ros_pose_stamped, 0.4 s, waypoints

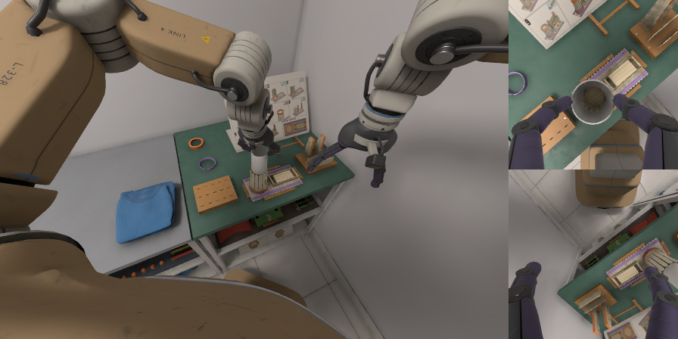R 399 -94 267, 0 0 -100, 0 100 0, 126, tips 0 -74 146, 0 74 147. L 471 135 209, 43 2 -90, 5 -100 0, 50, tips 0 33 146, 0 -34 146. Base. Head 19 50. Camera 94 25 587, 61 21 -77, 32 -95 0
right_pose: {position: {x: 0.3987, y: -0.0941, z: 0.2670}, orientation: {x: 0.000, y: -1.000, z: 0.001, w: 0.001}}
right_gripper: {position: 0.1261}
right_thumb: {thumb_x: 0.0000, thumb_y: -0.0744, thumb_z: 0.1461}
right_index: {index_x: 0.0000, index_y: 0.0737, index_z: 0.1467}
left_pose: {position: {x: 0.4713, y: 0.1349, z: 0.2085}, orientation: {x: -0.975, y: -0.024, z: -0.220, w: 0.007}}
left_gripper: {position: 0.0499}
left_thumb: {thumb_x: 0.0000, thumb_y: 0.0327, thumb_z: 0.1456}
left_index: {index_x: 0.0000, index_y: -0.0338, index_z: 0.1462}
base: {forward: 0.0000, left: 0.0000, turn_left: 0.000}
head: {pan: 0.326, tilt: 0.872}

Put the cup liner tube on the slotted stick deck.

right_pose: {position: {x: 0.3986, y: -0.0940, z: 0.2670}, orientation: {x: 0.000, y: -1.000, z: 0.002, w: 0.001}}
right_index: {index_x: 0.0000, index_y: 0.0736, index_z: 0.1468}
left_pose: {position: {x: 0.4711, y: 0.1354, z: 0.1598}, orientation: {x: -0.975, y: -0.024, z: -0.221, w: 0.007}}
left_gripper: {position: 0.0351}
left_thumb: {thumb_x: 0.0000, thumb_y: 0.0234, thumb_z: 0.1437}
left_index: {index_x: 0.0000, index_y: -0.0205, index_z: 0.1434}
base: {forward: -0.0001, left: 0.0001, turn_left: 0.000}
head: {pan: 0.328, tilt: 0.873}
